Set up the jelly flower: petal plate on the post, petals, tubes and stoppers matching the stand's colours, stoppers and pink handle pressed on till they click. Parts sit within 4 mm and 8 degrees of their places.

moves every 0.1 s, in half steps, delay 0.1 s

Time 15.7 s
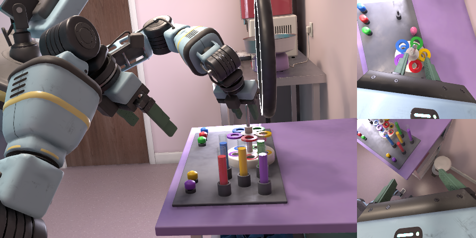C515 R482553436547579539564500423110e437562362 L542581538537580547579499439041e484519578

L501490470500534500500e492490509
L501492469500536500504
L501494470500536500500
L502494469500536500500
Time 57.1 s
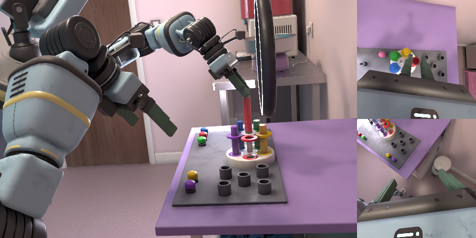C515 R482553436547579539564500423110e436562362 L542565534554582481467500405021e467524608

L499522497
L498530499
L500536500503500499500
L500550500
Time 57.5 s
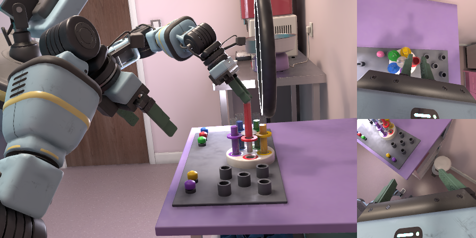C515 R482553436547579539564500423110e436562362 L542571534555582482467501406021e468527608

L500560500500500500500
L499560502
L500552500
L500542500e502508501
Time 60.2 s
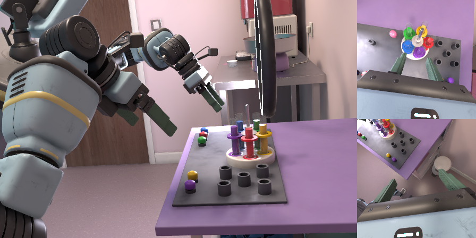C515 R482553436547579539564500423110e436562362 L520578554555583488478500402051e445539627

L447544583501490503500
L455550585501490503500
L466554584503490504500
L476558583503488504503e422548512
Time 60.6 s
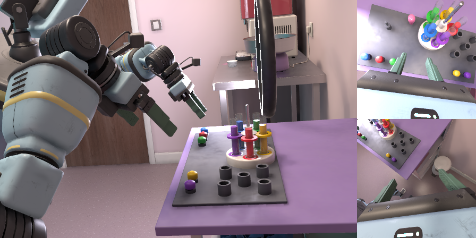C515 R482553436547579539564500423110e436562362 L509587573554584492486500401051e425552633

L494558572501490503500e442536506
L511554559499492502500e467520502
L518542542501494503500
L519526524501496503500
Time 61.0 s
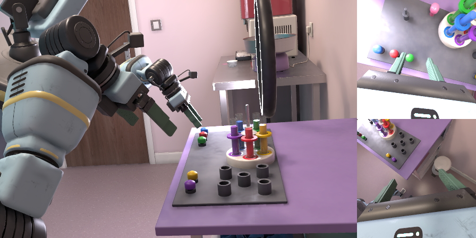C515 R482552436547579539564500423110e436562362 L509600587553585496493500400054e417557634

L510512510
L503504502
hold
hold
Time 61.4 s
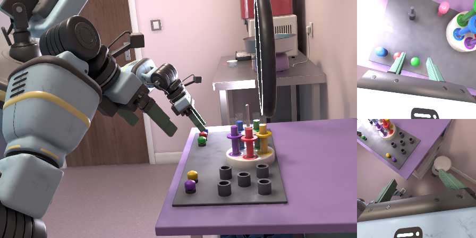C515 R482553436547579539564500423110e436562362 L511602589552585497494500400054e417557634

hold
L498516499500498500494
L497532498501498498488
L497538496
L497538498
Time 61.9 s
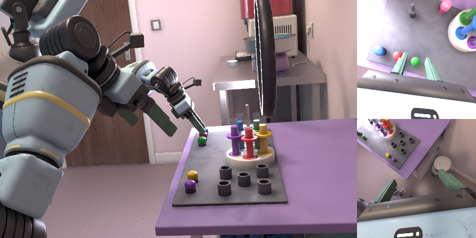C515 R482553436547579539564500423110e436562362 L510605589553585498495500400042e417556634

L498530499
L498522499
L500510500
L500502500500500500497
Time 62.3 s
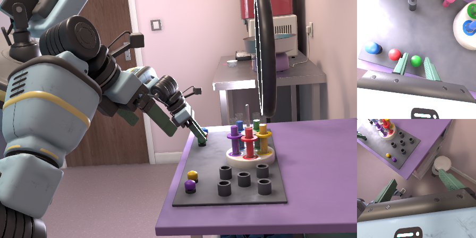C515 R482553436547579539564500423110e436562362 L510612588553585498495500400042e418556634

L500500500
L500500500500500500480
hold
hold
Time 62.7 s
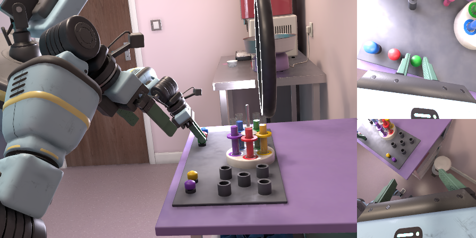C515 R482553436547579539564500423110e436562362 L510612588553585498495500400027e418556634

hold
hold
L500500500500500500490
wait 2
L500476500
L502450497500496500500
L515430485500492500500
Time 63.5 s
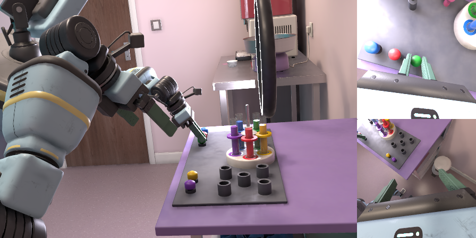C515 R482553436547579539564500423110e436562362 L510609589553585498495500400027e418556634

L530420471499488502500
L543418456499486502500
L553426447500486500500
L558434441500488500500
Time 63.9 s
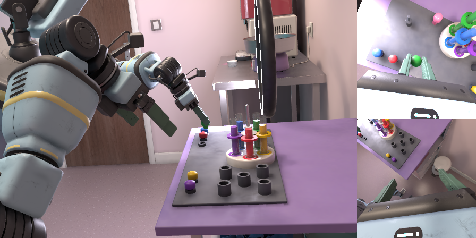C515 R482553436547579539564500423110e436562362 L517592581552585502505500400027e433547631

L562440439500488500500
L563444437500486500500e591436452
L564450435501486498500
L562458439501488498500
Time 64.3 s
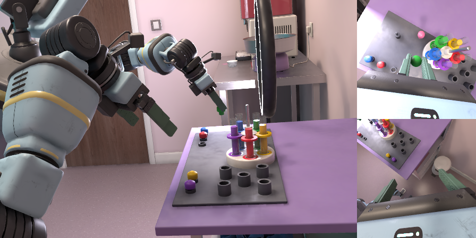C515 R482553436547579539564500423110e437562362 L531579568552585508515500401027e454534621

L554472445498490499500
L540486461498492499500
L525500475
L511502488500498500500
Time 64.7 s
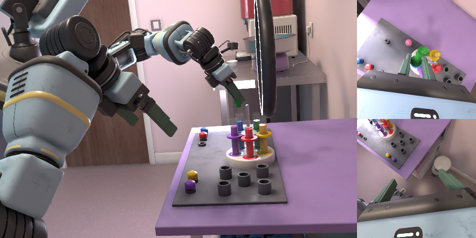C515 R482553436547579539564500423110e437562362 L541574558551585512522500402027e465529611

hold
L500500500
hold
hold
L522502494
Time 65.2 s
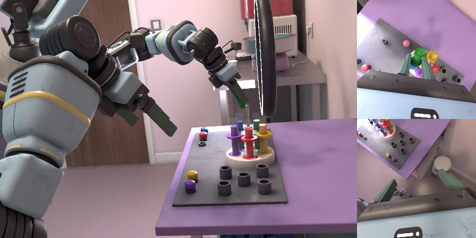C515 R482553436547579539564500423110e436562362 L542574557551585512523500403027e465529611

L541504489
L545510486e525492473
L534514489
L519516495
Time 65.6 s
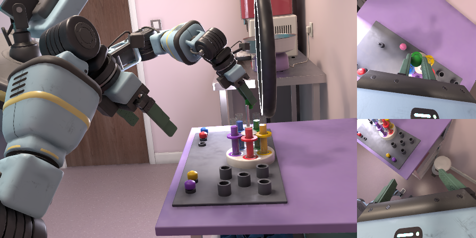C515 R482553436547579539564500423110e436562362 L550576554551585512523500403027e470528605

L507520499
L502522501
L500524500
L500524500
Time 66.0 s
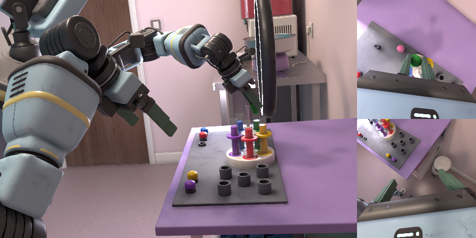C515 R482553436547579539564500423110e436562362 L551580554551585512522500403027e471529605

L500522500
L499528502
L501536503
L501538503
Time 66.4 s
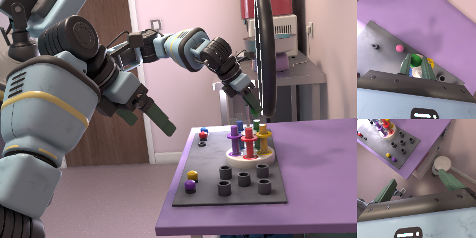C515 R481552436547579539564500423110e436562362 L551581554553584512522500403027e471530605

hold
hold
L501520503
L501506503
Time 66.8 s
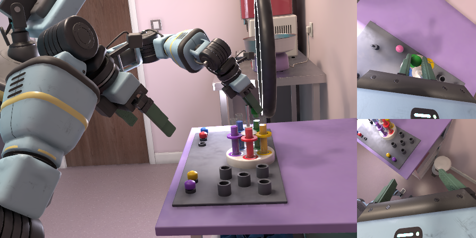C515 R481553436547579539564500423110e436562362 L551582554553584512522500403027e472530605

L501496503
L499490502
hold
L498494499
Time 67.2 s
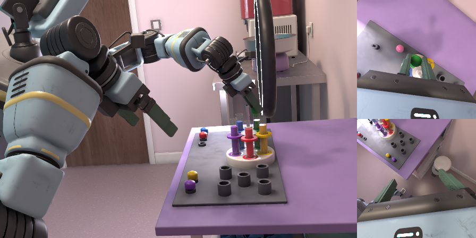C515 R482553436547579539564500423110e436562362 L552581554552585512522500403027e471530605

hold
hold
L499506502
L499510502500500500511
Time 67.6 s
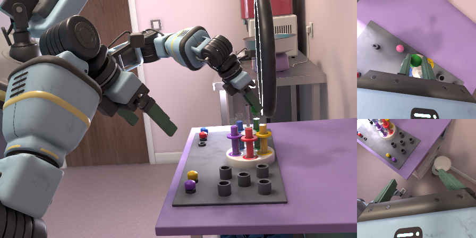C515 R482553436547579539564500423110e436562362 L551581554552585512522500403027e471530605

hold
L500504500502500501500
hold
hold
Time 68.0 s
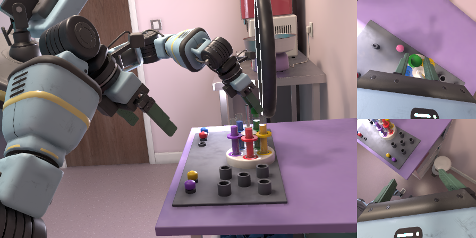C515 R482553436547579539564500423110e436562362 L551582554551585512522500403038e472530605

hold
L498478499500504500500e496486500
L496454495500510500504e488476505
L480438482500518500500
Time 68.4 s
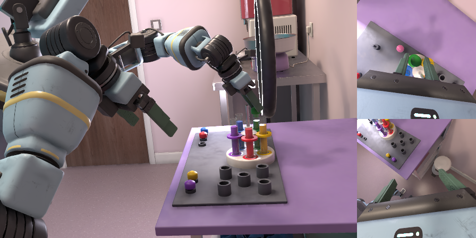C515 R482553436547579539564500423110e437562362 L551577554552585510519500402042e471528605

L461436467500526500504
L441466453500530500500
L428498444500530500504
L424524439499530502500
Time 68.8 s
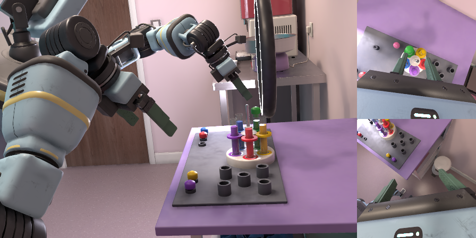C515 R482553436547579539564500423110e436562362 L539569544553585499498501400050e467526609

L426536440499530502503
L427546443500532500500e496512507
L428552444500532500500e498506503
L430556445499530502500e505512498
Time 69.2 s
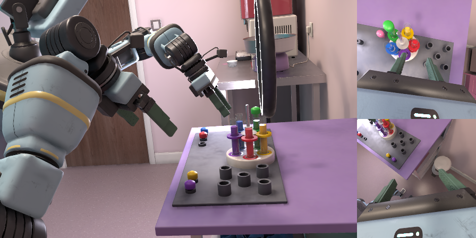C515 R482553436547579539564500423110e436562362 L523579531551585487475501403053e466528610

L434558447499530502500e510516494
L435562448500530500500
L436564450500530500500
L444558457499528502500
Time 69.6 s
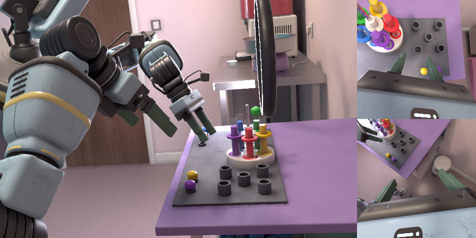C515 R482553436547579539564500423110e437562362 L508592520547585476453501412053e469532608

L453552465499524502500
L468542475500518500500
L483530486500512500500
L492516493
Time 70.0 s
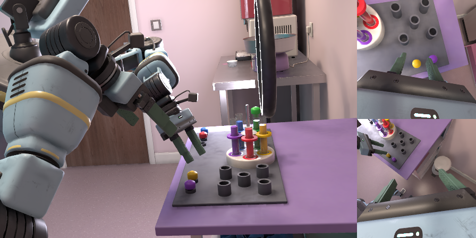C515 R482553436547579539564500423110e437562362 L501601514542585470441500419053e472537606

hold
hold
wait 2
L496516500500500500495
L490532501500500500490e505512496
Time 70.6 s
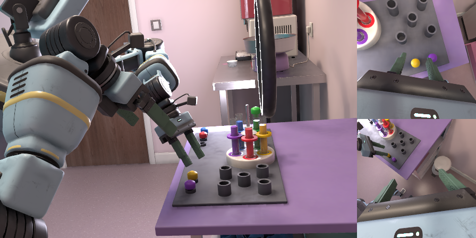C515 R482553436547579539564500423110e437562362 L500602514542585469441500419053e472538606

L490540501e507514492
L493538501
L496532500
L498522499
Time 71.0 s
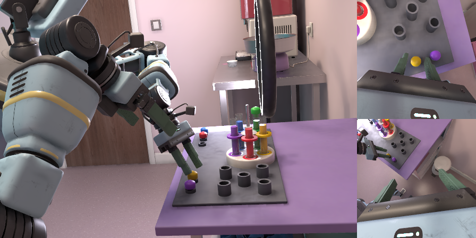C515 R482553436547579539564500423110e436562362 L498611514542585469441500419043e474542605

L500510500
L500502500500500500497
hold
L500500500500500500479
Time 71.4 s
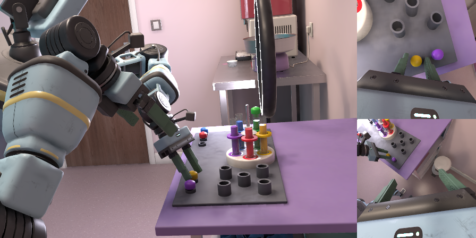C515 R482553436547579539564500423110e436562362 L498613514542585469441500419040e474542605

hold
hold
hold
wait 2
L502476501500498500500
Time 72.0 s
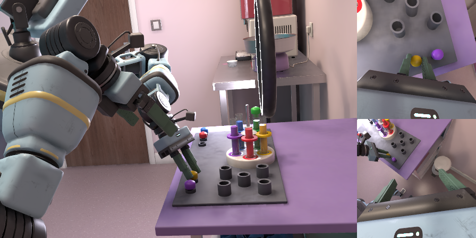C515 R482553436547579539564500423110e436562362 L498613514542585469441500419027e474542605

L505448503
L525428512500496500500e483460514
Re499500497 L546420524500494500500e475456520
L565420532500494500500e470464525
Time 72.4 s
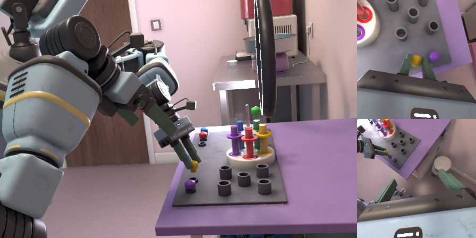C515 R482552436547579539564500423110e436562361 L502601516543585470443500418027e470535608

L572426536500494500500e475476520
L579432540500492500500e481480513
L582438542500492500500e487480507
L584444543500494500500
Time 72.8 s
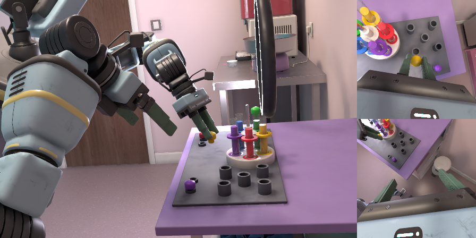C515 R482553436547579539564500423110e436562361 L518585524544585473447500415027e466530611

L584448543500494500500
L582458542500494500500
L573468537501494498500
L557480530
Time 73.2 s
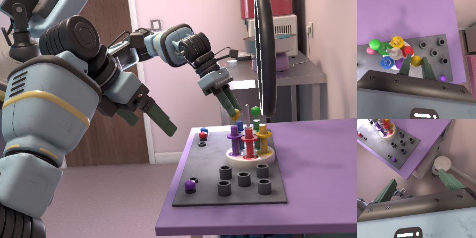C515 R482553436547579539564500423110e436562361 L536575533545586474451500413027e467529610

L538490519501496498500
L517498510500498500500
L505500503
hold
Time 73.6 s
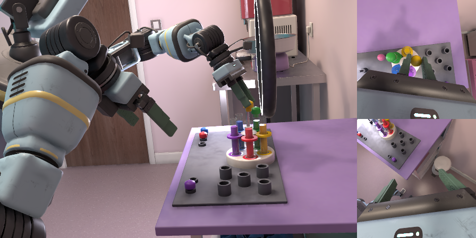C515 R482553436547579539564500423110e436562361 L543573537546586476453500412027e468529609

hold
hold
L518502505
L536504513
L542510515
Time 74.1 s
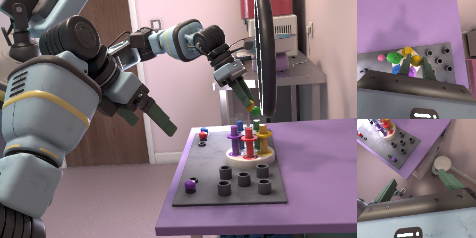C515 R482553436547579539564500423110e436562361 L546573538546586476453500412027e469529608

L539516513
L526520507e507500492
L513520505
L505518503
